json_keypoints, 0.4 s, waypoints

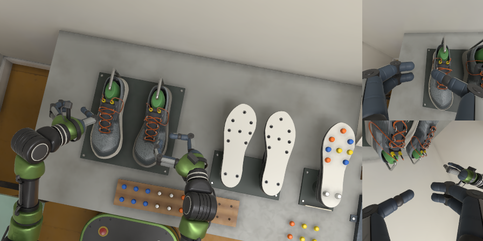R 582 -118 255, 54 80 -26, -70 60 39, 30, tips 0 -24 130, 12 23 131, -12 23 131. L 627 163 241, 63 16 -76, 2 -98 -19, 30, tips 0 24 129, 12 -23 131, -12 -23 131. Base. Camera 489 -206 1452, 13 4 -99, 19 -98 -1
{"right": {"points": [517.7, -214.5, 286.2, 599.9, -133.4, 244.9, 564.9, -103.5, 264.3], "thumb": [0.0, -24.2, 129.6], "index": [11.5, 22.9, 130.9], "middle": [-11.5, 22.7, 130.6]}, "left": {"points": [551.5, 144.4, 332.2, 627.1, 138.7, 236.0, 626.2, 187.7, 245.3], "thumb": [0.0, 24.1, 129.4], "index": [11.5, -22.8, 130.7], "middle": [-11.5, -23.0, 130.9]}, "base": [0.0, 0.0, 0.000]}

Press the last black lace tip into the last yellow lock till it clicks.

{"right": {"points": [492.5, -299.5, 348.5, 566.0, -222.4, 287.9, 526.3, -193.5, 297.0], "thumb": [0.0, -24.3, 129.5], "index": [11.5, 23.0, 130.8], "middle": [-11.5, 22.8, 130.5]}, "left": {"points": [514.9, 163.1, 314.6, 609.6, 152.5, 237.6, 619.5, 195.9, 259.9], "index": [11.5, -22.5, 130.8], "middle": [-11.5, -23.1, 130.8]}}
